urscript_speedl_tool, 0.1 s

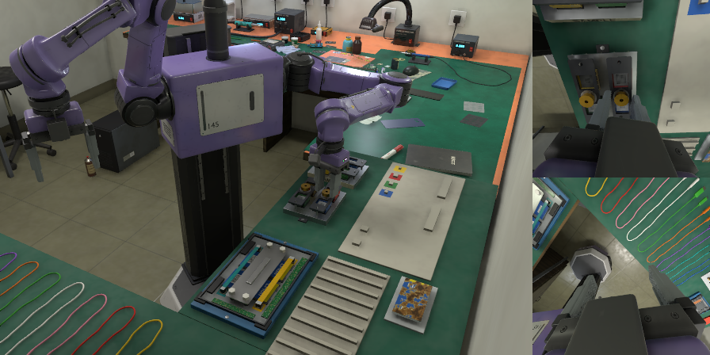R -394 473 803, 0 100 0, -88 0 -47, 94. L 155 700 1063, 0 100 0, 74 0 -67, 36. Base. Camera 1563, 0 53 85, 100 1 0

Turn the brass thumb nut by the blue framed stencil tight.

speedl(in_tool([0.000, 0.000, 0.000, 0.00, 0.00, 0.00]), a=5) # right
rq_move(0) # right
speedl(in_tool([0.006, 0.020, -0.158, 0.00, 0.00, 0.00]), a=5) # left
rq_move(156) # left
set_base([0.000, 0.000, 0.00])
